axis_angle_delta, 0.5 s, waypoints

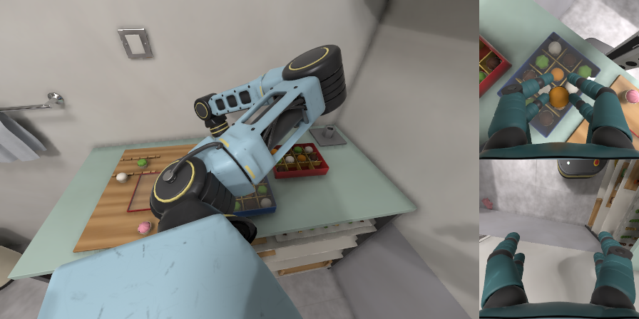R 484 -204 244, 0 0 -100, 0 100 0, 112, tips 19 -66 131, 19 66 131, -19 66 131, -19 -66 131. L 218 453 123, 24 -48 -84, -89 -46 1, 18, tips 19 19 130, 19 -16 129, -19 -23 131, -19 23 131. Base. Head 70 44. Camera 82 77 559, 25 67 -70, 94 -35 0

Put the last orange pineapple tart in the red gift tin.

right position: 0.0 0.0 0.0; rotation: 0.87 -0.47 0.16 0.1
left position: 22.7 0.8 -2.1; rotation: 0.09 -0.23 0.97 2.6; gripper: 1.8; thumb: 0.0 0.0 -0.1; index: 0.0 0.0 -0.1; middle: 0.0 0.8 -0.1; ring: 0.0 -0.8 -0.2
base: 0.0 0.0 0.0
head: -0.1 0.0
